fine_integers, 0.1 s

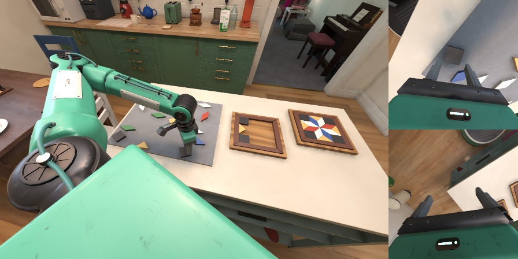R 457 -459 309, 0 0 -100, 0 100 0, 110. L 377 289 62, 0 0 -100, 56 83 0, 59. Base. Head 38 49. Camera 114 47 580, 52 40 -76, 61 -79 0
45722,-45937,30907,-3,-31402,-23,11000,37686,28886,6228,9206,30028,17,5880,0,0,0,6551,8608

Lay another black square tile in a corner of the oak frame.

45773,-45960,30889,-5,-31408,-13,11000,36780,29360,5361,10251,29698,14,5880,6,-12,-2,6538,8604
